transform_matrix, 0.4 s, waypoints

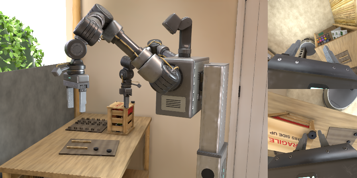R 500 -266 205, 0 0 -100, -64 76 0, 38. L 279 611 383, -1 0 -100, 89 -46 -1, 80. Base. Camera -362 1524 618, 41 -90 -15, -91 -41 2
right matrix: -0.765 -0.644 -0.004 0.500 -0.644 0.765 -0.001 -0.266 0.004 0.002 -1.000 0.205; gripper: 0.038
left matrix: 0.456 0.890 -0.006 0.279 0.890 -0.456 -0.001 0.611 -0.003 -0.005 -1.000 0.383; gripper: 0.080
base: 0.000 0.000 0.000

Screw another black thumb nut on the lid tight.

right matrix: -0.538 -0.843 -0.004 0.500 -0.843 0.538 -0.003 -0.266 0.005 0.002 -1.000 0.205; gripper: 0.000
left matrix: 0.456 0.890 -0.006 0.280 0.890 -0.456 -0.001 0.611 -0.004 -0.005 -1.000 0.383
